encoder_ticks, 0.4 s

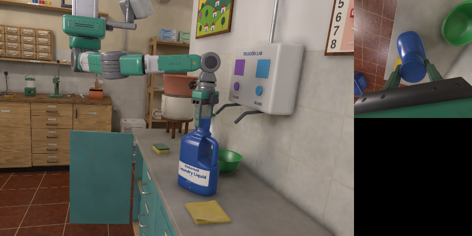R joints 76 88 -82 63 84 -97 -135, 449 -451 1108, 0 0 -100, 85 53 0, 57. Torso joints 307. Base. Camera 78 -1353 1311, 28 94 -20, 96 -27 8
2908,3051,1121,2762,3007,947,507,57,307,0,0,2048

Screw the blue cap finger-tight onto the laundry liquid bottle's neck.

2909,3027,1147,2769,2975,938,1103,47,307,0,0,2048
